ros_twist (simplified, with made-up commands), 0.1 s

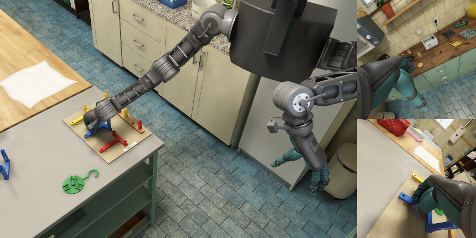R 409 -623 31, -3 0 -100, -30 -95 1, 11, tips 14 32 125, 24 57 126, 6 59 125, -10 40 64. L 590 192 466, 5 -9 -99, -24 -97 7, 96, tips 15 12 123, 21 -106 124, 4 -106 125, -13 -107 122. Base. Camera 1172 71 1149, -65 -25 -72, -43 90 8

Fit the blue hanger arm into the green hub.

right_twist: {linear: {x: 0.112, y: 0.028, z: 0.033}, angular: {x: 0.00, y: 0.00, z: 0.47}}
right_gripper: {position: 0.000}
right_thumb: {thumb_x: 0.000, thumb_y: 0.000, thumb_z: 0.000}
right_index: {index_x: 0.000, index_y: 0.000, index_z: 0.000}
right_middle: {middle_x: 0.000, middle_y: 0.000, middle_z: 0.000}
right_ring: {ring_x: 0.000, ring_y: 0.000, ring_z: 0.000}
left_twist: {linear: {x: 0.000, y: 0.000, z: 0.000}, angular: {x: 0.00, y: 0.00, z: 0.00}}
left_gripper: {position: 0.096}
left_thumb: {thumb_x: 0.000, thumb_y: 0.000, thumb_z: 0.000}
left_index: {index_x: 0.000, index_y: 0.000, index_z: 0.000}
left_middle: {middle_x: 0.000, middle_y: 0.000, middle_z: 0.000}
left_ring: {ring_x: 0.000, ring_y: 0.000, ring_z: 0.000}
cmd_vel: {linear: {x: 0.000, y: 0.000}, angular: {z: 0.00}}
